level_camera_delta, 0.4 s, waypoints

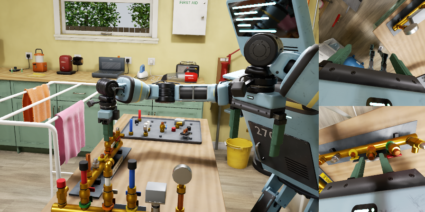R -199 422 1116, 1 100 0, 15 0 99, 41. L 224 233 611, 0 100 0, -50 0 87, 110. Base. Camera 556, 1 25 97, 100 -4 0

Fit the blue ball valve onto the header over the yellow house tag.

R529461556500500500504 L500500500 B500500500
